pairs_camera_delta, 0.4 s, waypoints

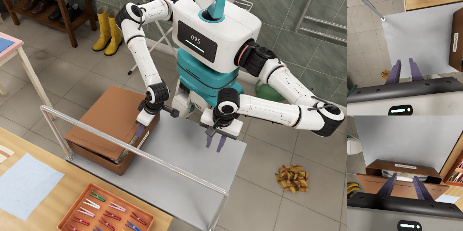R -125 50 1100, -28 48 83, -45 70 -56, 60. L 149 113 984, -4 60 80, -90 -37 24, 30. Base. Camera 1066, 4 -61 -79

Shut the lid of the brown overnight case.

R: position x=+1 y=+12 z=+15 rotation rx=-0.6 ry=+0.1 rz=-0.1 grip=-6 | L: position x=-1 y=-1 z=+0 rotation rx=+0.0 ry=+0.1 rz=-0.1 | base forward=+0 left=+0 turn_left=+0.0
